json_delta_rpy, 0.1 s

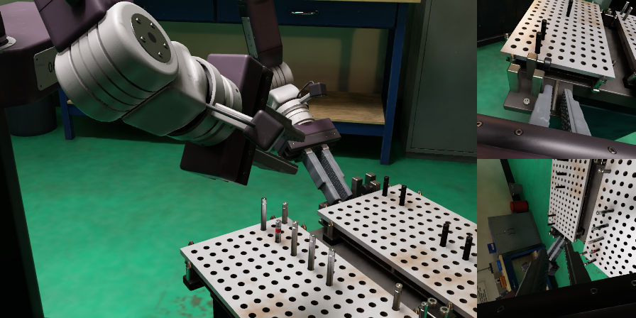R 522 -277 221, 40 74 -54, -13 -53 -84, 26. L 584 17 18, 54 -61 -58, -74 -67 0, 16. Camera 578 -824 455, -18 89 -41, 98 20 0

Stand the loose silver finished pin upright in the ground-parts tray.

{"left": {"position": {"x": -0.4, "y": -0.1, "z": -0.1}, "rotation": {"roll": 0.1, "pitch": -0.2, "yaw": 0.0}, "grip": 0.00}}
